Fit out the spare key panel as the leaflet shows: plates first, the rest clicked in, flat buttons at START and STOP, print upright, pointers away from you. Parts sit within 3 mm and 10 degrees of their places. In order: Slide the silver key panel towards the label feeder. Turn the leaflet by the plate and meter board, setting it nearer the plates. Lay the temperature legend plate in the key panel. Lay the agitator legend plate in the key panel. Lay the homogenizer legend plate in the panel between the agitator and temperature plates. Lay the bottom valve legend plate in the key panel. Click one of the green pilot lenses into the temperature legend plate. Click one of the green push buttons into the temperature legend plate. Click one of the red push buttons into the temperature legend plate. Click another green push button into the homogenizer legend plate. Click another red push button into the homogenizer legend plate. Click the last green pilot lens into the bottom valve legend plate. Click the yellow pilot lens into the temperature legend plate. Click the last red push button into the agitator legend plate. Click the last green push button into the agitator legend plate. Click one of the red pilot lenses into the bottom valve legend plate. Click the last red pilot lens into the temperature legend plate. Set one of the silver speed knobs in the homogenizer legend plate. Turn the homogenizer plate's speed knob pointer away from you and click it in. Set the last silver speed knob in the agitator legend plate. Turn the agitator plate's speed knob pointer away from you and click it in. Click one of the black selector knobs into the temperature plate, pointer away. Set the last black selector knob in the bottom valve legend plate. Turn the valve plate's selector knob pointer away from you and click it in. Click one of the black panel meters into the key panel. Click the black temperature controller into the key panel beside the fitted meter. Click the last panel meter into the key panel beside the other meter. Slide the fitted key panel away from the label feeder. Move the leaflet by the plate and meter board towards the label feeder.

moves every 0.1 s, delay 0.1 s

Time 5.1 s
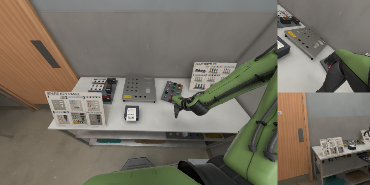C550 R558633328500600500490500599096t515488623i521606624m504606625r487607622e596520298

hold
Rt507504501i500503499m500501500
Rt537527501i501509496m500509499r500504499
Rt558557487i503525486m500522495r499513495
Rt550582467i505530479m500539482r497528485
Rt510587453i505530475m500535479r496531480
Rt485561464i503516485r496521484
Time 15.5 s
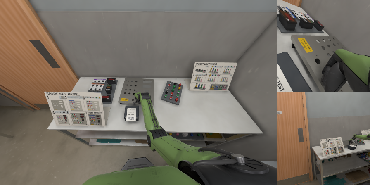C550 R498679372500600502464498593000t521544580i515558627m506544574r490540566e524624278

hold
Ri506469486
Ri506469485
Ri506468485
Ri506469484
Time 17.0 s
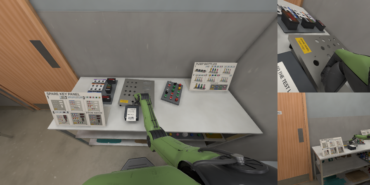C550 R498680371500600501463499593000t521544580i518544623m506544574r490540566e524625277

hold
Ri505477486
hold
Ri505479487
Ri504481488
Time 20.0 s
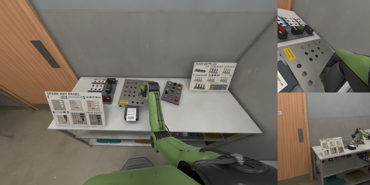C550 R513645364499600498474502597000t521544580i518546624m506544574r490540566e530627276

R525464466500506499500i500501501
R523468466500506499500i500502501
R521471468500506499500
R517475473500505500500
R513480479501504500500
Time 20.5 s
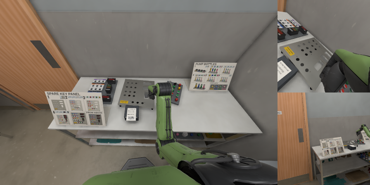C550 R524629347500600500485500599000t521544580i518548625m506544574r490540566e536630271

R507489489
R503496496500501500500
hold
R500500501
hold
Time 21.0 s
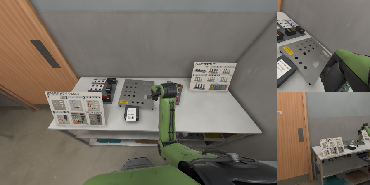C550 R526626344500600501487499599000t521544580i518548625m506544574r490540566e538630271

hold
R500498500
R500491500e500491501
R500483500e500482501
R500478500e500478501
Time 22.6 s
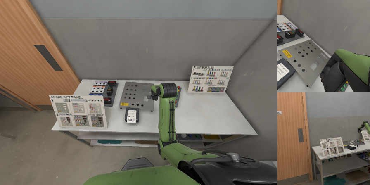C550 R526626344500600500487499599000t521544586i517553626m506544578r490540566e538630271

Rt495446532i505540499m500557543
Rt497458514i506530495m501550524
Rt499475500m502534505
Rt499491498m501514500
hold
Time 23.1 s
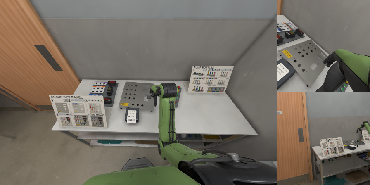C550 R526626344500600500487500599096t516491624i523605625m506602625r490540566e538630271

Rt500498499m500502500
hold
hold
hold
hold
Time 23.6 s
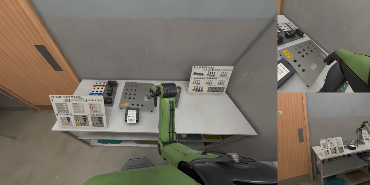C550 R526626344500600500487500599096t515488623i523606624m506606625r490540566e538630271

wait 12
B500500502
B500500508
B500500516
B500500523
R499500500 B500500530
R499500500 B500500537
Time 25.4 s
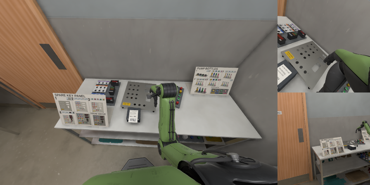C550 R526626344500600501487499599096t515488623i523606624m506606625r490540566e538630271

R499500500 B500500544
B500500550
B500500555
R499500500 B500500561
B500500566
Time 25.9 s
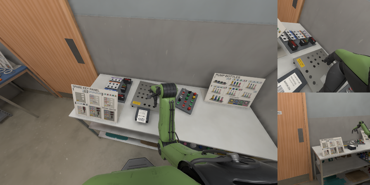C550 R526626344500600500487500599096t515488623i523606624m506606625r490540566e537630271

R499500500 B500500571
B500500575
B500500578
B500500581
B500500584
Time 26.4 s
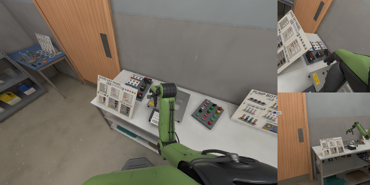C550 R526626344500600500487500599096t515488623i523606624m506606625r490540566e537630271

B500500586
B500500586
B500500586
B500500587
B500500587
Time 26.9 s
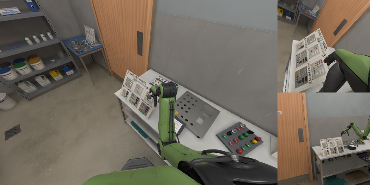C550 R526626344500600500487500599096t515488623i523606624m506606625r490540566e537630271

R499500500 B500500585
B500500582
B500500579
B500500577
B500500573
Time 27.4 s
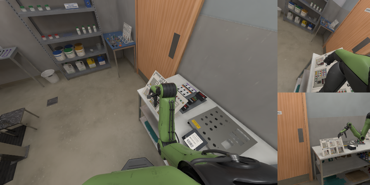C550 R526626344500600500487500599096t515488623i523606624m506606625r490540566e537630271

B500500568
B500500563
B500500558
B500500553
B500500547
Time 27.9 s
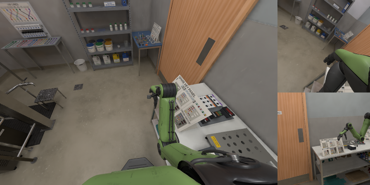C550 R526626344500600500487500599096t515488623i523606624m506606625r490540566e536630271

B500500540
R501500499 B500500532
B500500525
B500500518
B500500512
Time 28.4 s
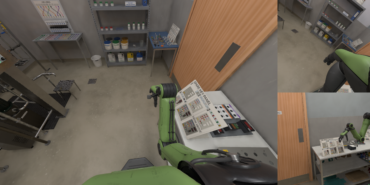C550 R526626344500600500487500599096t515488623i523606624m506606625r490540566e537630271

hold
hold
hold
B500500500
hold
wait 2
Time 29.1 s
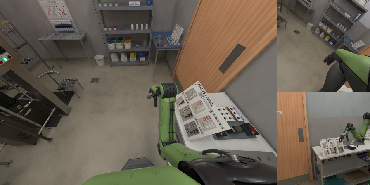C550 R526626344500600500487500599096t515488623i523606624m506606625r490540566e538630271

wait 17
B501500500
B504500500
B510500500
B516500500
B521500500
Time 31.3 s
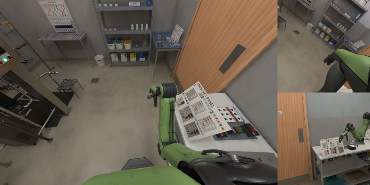C549 R526626344500600501487499599096t515488623i523606624m506606625r490540566e537630272

B526500500
B531500499
B537500499
B542500499
B546500500
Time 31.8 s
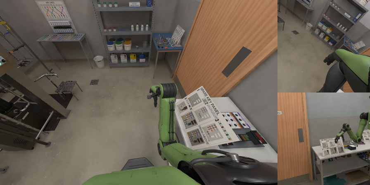C550 R526626344500600501487499599096t515488623i523606624m506606625r490540566e538630269

B550500500
B554500500
B558500499
B562500499
B565500499
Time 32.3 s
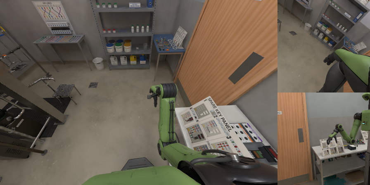C550 R526626344500600501487499599096t515488623i523606624m506606625r490540566e538630268

B568500499
B570500499
B572500499
B574500499
B576500499
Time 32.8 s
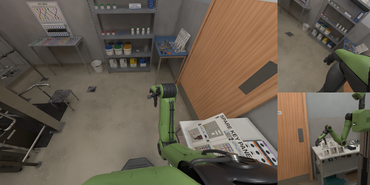C550 R526626344500600501487499599096t515488623i523606624m506606625r490540566e538630271

B576500499
B577500499
B577500499
B576500499
B575500499
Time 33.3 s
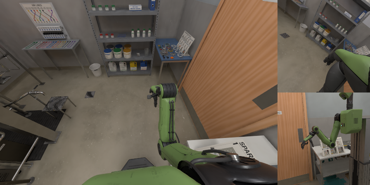C550 R526626344500600500487500599096t515488623i523606624m506606625r490540566e538630267

B575500499
B574500499
B571500499
B568500499
B566500500
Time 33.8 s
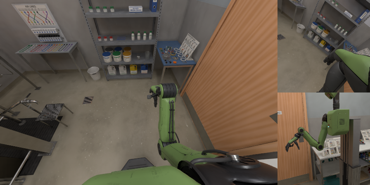C550 R526626344500600500487500599096t515488623i523606624m506606625r490540566e538630270

B563500500
B559500499
B555500499
B552500499
B548500500
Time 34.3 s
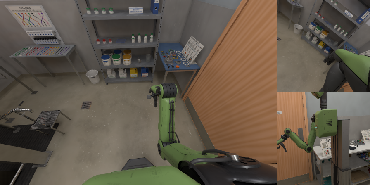C550 R526626344500600500487500599096t515488623i523606624m506606625r490540566e538630267

B543500500
B538500500
B533500499
B528500499
B523500500
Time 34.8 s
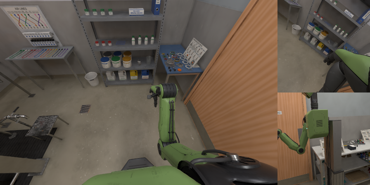C550 R526626344500600500487500599096t515488623i523606624m506606625r490540566e538630269

B518500500
B512500500
B506500500
B502500499
B500500495
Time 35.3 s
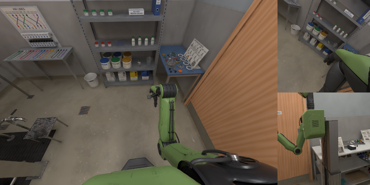C550 R526626344500600500487500599096t515488623i523606624m506606625r490540566e538630270

B500500488
B500500480
B500500473
R501500500 B500500467
B500500461
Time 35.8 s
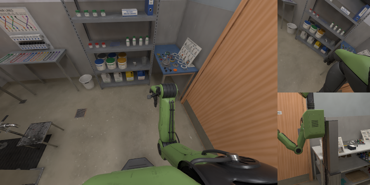C550 R526626344500600500487500599096t515488623i523606624m506606625r490540566e537630271

B500500455
B500500450
B500500445
R501500500 B500500439
B500500434
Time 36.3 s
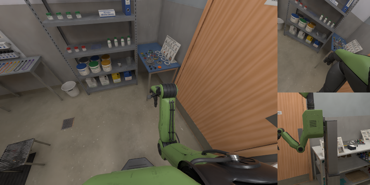C550 R526626344500600500487500599096t515488623i523606624m506606625r490540566e537630271

B500500430
B500500427
B500500423
B500500420
B500500417
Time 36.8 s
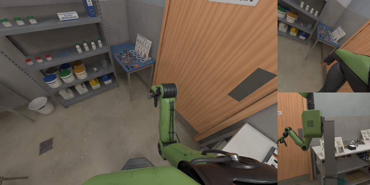C550 R527626344500600500487500599096t515488623i523606624m506606625r490540566e538630271

B500500415
B500500413
B500500413
B500500412
B500500412
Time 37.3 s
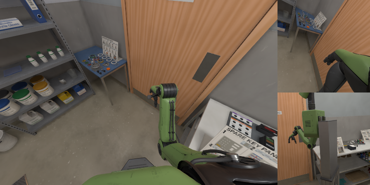C550 R526626344500600500487500599096t515488623i523606624m506606625r490540566e536630272

B500500412
B500500414
B500500416
B500500418
B500500421
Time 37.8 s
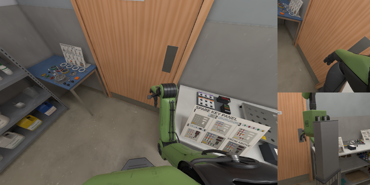C550 R526626344500600500487500599096t515488623i523606624m506606625r490540566e538630271

B500500424
B500500427
B500500432
B500500436
B500500441
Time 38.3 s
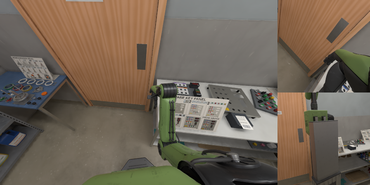C550 R526626344500600500487500599096t515488623i523606624m506606625r490540566e536630271

B500500446
B500500452
B500500458
B500500464
R499500500 B500500470
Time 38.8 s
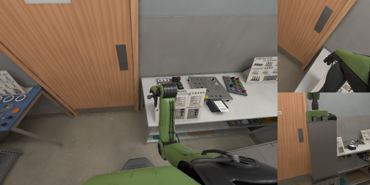C550 R526626344500600501487499599096t515488623i523606624m506606625r490540566e538630271

B500500476
B500500483
R499500501 B500500489
hold
hold
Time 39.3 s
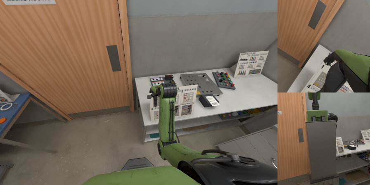C550 R526626344500600500487500599096t515488623i523606624m506606625r490540566e537630271

R500500500
hold
hold
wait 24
R506498509498500497500t500508502i501494501m500497500
R514497520496500495500t500518502i501486501m500489500
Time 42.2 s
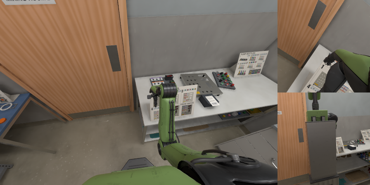C550 R527626345501600499487501599096t515489623i523604625m506605625r490540566e538630273

R522498533495501492500i500486501m500488500
R528501540495500491500t500512500i500488500m500488500
R533500543496500490500t500509500i500489500m500488500
R535498543496499490500t500505500i500496500m500488500
R537498541495498490500t500504500i500496500m500495500
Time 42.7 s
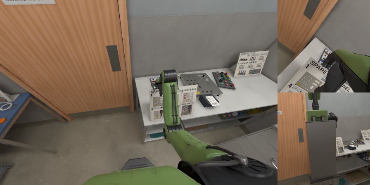C550 R541625362516598491488511599062t515509625i524585626m506588625r490540566e546622286

R539499539495497490500t500499500i500499500m500500499
R542501535494496490500t500511499i499493500m500496499r500500499
R544504530494496490500t500501500i500498500m500497500r500501500
R542507523494496492500t500513498i500493499m500492499r500500499
R536509515495496493500t500496500i500502500m500500501r500500501
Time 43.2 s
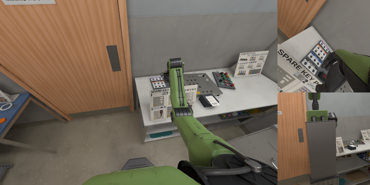C550 R563626380533592481485525596050t515515624i523580626m506581625r490540566e555608301

R528510509496497495500i500502500
R519511505498498496500m500503501
R510507502
R503503500
R500500500500500500500
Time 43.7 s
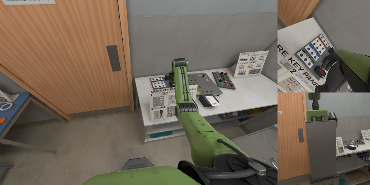C550 R574630384540589478484531594054t515512624i523582625m506582626r490540567e560603305

hold
hold
R500511495502500499500t500502500m500499500
R501521490503501499500t500507500i500497500m500497500r500500499
R502526487t500504500m500496500
